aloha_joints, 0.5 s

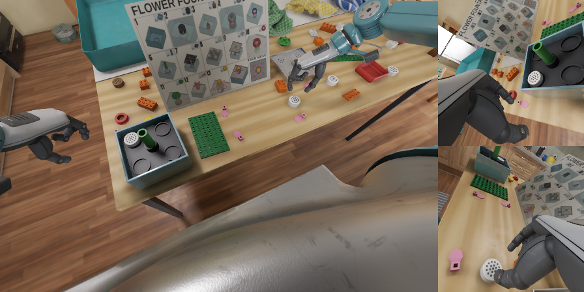R joints 107 80 -117 81 136 -64 -73, 433 -449 67, -15 10 -98, 52 86 0, 24, tips 15 20 124, 15 73 125, 6 44 73. L joints 61 59 -47 135 61 -78 20, 438 196 148, 8 12 -99, -73 68 2, 28, tips 15 -17 124, 15 -76 125, 7 -44 73. Torso joints 256. Base. Camera 147 -26 490, 42 -19 -89, -41 -91 0
[1.059, 1.030, -0.825, 2.354, 1.070, -1.367, 0.354, 0.29, 0.015, -0.017, 0.124, 0.015, -0.076, 0.125, 0.007, -0.044, 0.073, 1.862, 1.400, -2.051, 1.408, 2.377, -1.109, -1.276, 0.25, 0.015, 0.020, 0.124, 0.015, 0.073, 0.125, 0.006, 0.044, 0.073, 0.256, 0.000, 0.000, 0.000]

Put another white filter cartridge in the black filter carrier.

[0.921, 1.452, -0.690, 2.361, 1.352, -1.076, 0.113, 0.30, 0.015, -0.016, 0.124, 0.015, -0.077, 0.125, 0.006, -0.044, 0.074, 1.809, 1.369, -2.051, 1.349, 2.418, -1.100, -1.347, 0.32, 0.014, 0.015, 0.124, 0.015, 0.078, 0.125, 0.006, 0.044, 0.074, 0.256, 0.000, 0.000, 0.000]
